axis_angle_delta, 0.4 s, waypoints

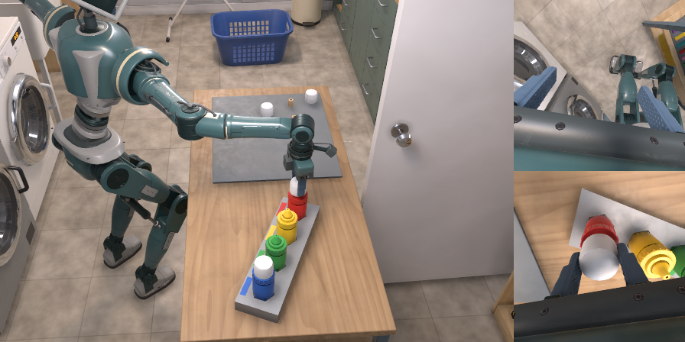R 160 -778 961, 0 0 -100, -55 -84 0, 47. L 286 367 1077, 1 0 -100, 0 -100 0, 110. Base. Camera -695 -1450 2017, 52 51 -68, 70 -71 0

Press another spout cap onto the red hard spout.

right position: 0.0 -0.2 -0.6; gripper: 3.6
left position: 0.0 0.0 0.0
base: 0.0 0.0 0.0
